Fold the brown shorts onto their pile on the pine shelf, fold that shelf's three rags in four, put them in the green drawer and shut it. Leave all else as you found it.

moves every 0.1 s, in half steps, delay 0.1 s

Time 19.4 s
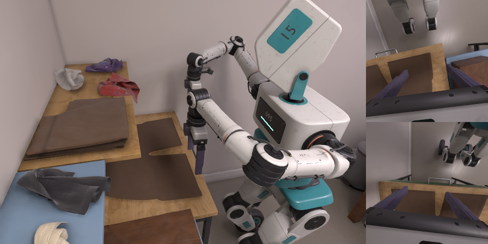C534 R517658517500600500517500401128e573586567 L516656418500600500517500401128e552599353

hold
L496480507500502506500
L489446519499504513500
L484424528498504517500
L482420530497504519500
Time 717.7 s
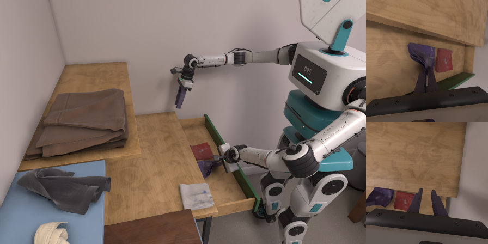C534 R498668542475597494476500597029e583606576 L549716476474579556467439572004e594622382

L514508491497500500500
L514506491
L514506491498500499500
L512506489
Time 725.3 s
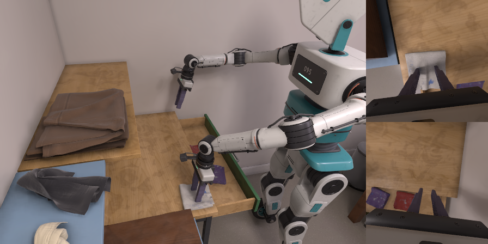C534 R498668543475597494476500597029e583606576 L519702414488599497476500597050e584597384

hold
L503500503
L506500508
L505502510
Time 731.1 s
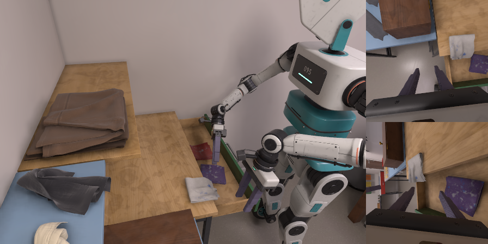C534 R545699454492563423505578563083e600643560 L556670380480598495476500597050e626578340

R498534445497500497500
R498520466498502499500
R498506490500502500503
L500498500
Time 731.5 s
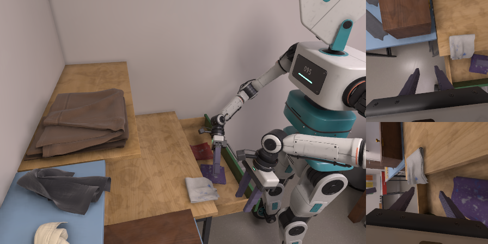C534 R545704445492562422506579561083e599646552 L556670380480598495476500597050e626578340

hold
hold
R502500501500500500503
hold
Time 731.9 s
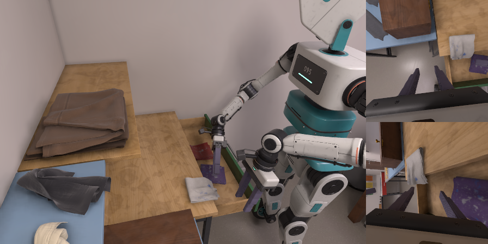C534 R545704445492562422507579561086e599646553 L556669380480598495476500597050e626578340

R500500500
hold
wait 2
R499506483500500500506
R495510466500500500513
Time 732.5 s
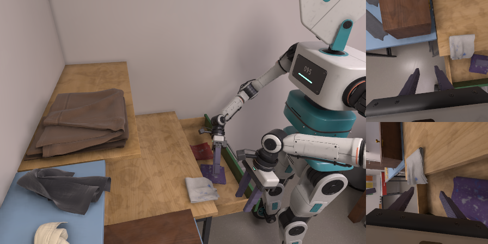C534 R545704445492562422507579561086e599646551 L556669380480598495476500597050e626578340

R493510459
R490508462500500500519
R487506463
R483502464502500501507
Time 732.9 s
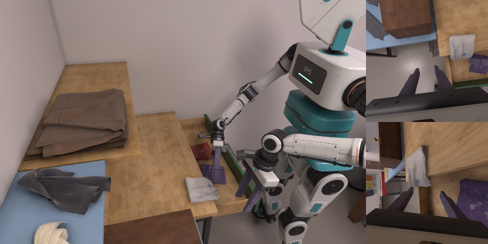C534 R543707436493562422507579561105e596646542 L556669380480598495476500597050e626578340

R481500465
R479500466500500500503
R478500468
R478500470
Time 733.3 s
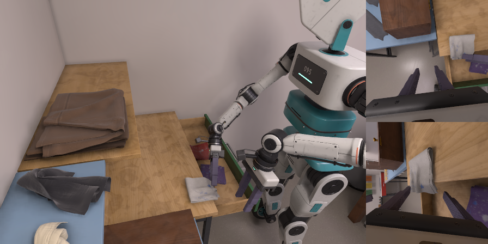C534 R539707429493562422506579561110e593644533 L556669380480598495476500597050e626578340

R485500471
R490498475499502502494
R496496489
R502494501502500501486
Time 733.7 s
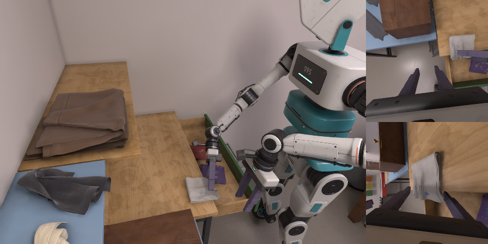C534 R536706423492561421506579561110e592643527 L556669380480598495476500597050e626578340

R503492505
R505490507500500500477
R505490507
R505490507500500500490
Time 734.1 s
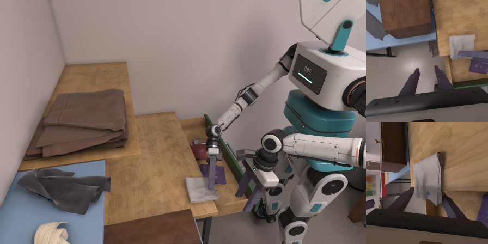C534 R536705424492562422506579561087e592643529 L556669380480598495476500597050e626578340

R503490508
R503492508500500500489
R505492507
R503492508498500499490
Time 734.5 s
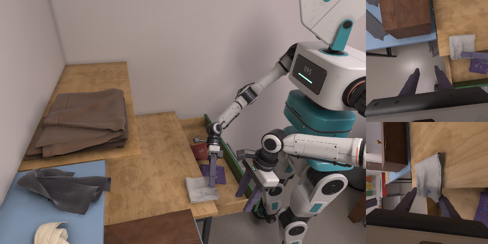C534 R537702426492562422506579561066e592643533 L556669380480598495476500597050e626578340

R501492508
R499492507500500500490
R500492506
R500494506500500500492
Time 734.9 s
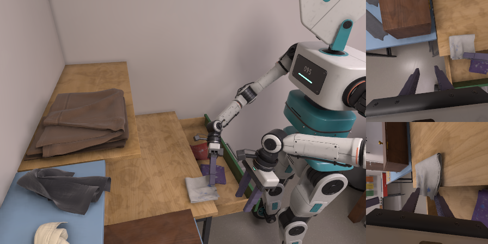C534 R537701427492561422506579561046e592643536 L556669380480598495476500597050e626578340

R498496506
R496496505500500500494
R497496503
R497498503
